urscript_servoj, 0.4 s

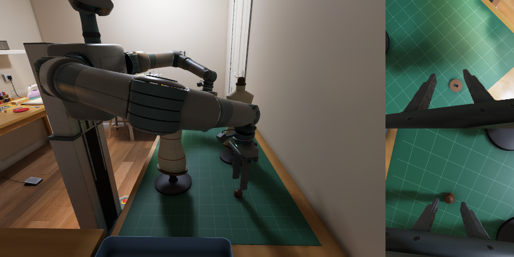R joints 88 33 -106 89 -92 73 -143, 654 -195 68, 0 -1 -100, -34 94 -1, 54. L joints 94 70 -109 113 -77 71 -79, 472 364 113, -14 -27 -95, -89 46 0, 67. Torso joints 697. Base. Camera 563 -780 528, -13 91 -40, 99 13 -2
servoj([1.5378, 0.5757, -1.8514, 1.5616, -1.6060, 1.2726, -2.4897]) # right
rq_move(148) # right
servoj([1.6352, 1.2220, -1.9043, 1.9729, -1.3510, 1.2370, -1.3788]) # left
rq_move(122) # left
set_torso([0.697])
set_base([0.000, 0.000, 0.0000])

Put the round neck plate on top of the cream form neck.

servoj([1.5350, 0.5746, -1.8525, 1.5595, -1.6079, 1.2709, -2.4898]) # right
servoj([1.5667, 1.2350, -1.9469, 1.8590, -1.3697, 1.1727, -1.5222]) # left
set_torso([0.699])
set_base([0.000, 0.000, -0.0002])
